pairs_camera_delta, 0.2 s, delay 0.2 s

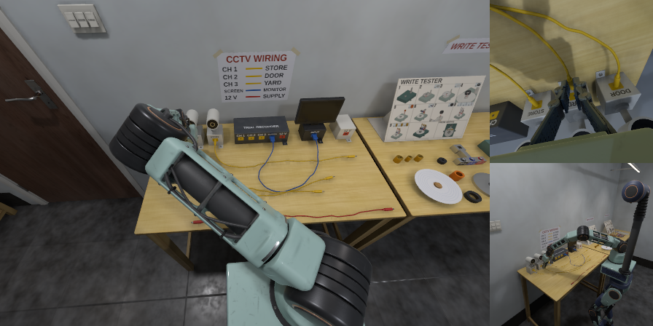R -244 -78 929, -4 23 97, -100 5 -5, 11. Base. Camera 738, 0 -62 -79

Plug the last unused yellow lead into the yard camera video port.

position x=+1 y=-11 z=+8 rotation rx=+0.0 ry=+0.3 rz=+0.3 grip=-11
